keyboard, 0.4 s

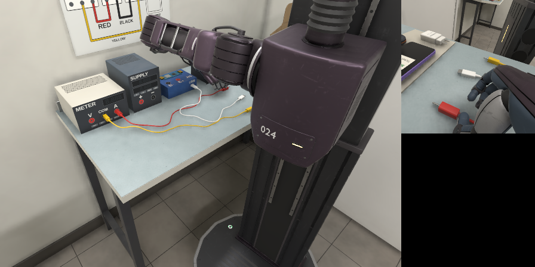R 99 516 976, 37 87 31, 64 0 -77, 10, tips 15 23 90, 14 56 91, 5 36 62, -8 34 55, -18 33 50. Base. Camera 1322, 1 62 78, 100 -2 0

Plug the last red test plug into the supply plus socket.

> d8 f23 w6 e1 x8 thumb 1 5 0 index 1 -5 0
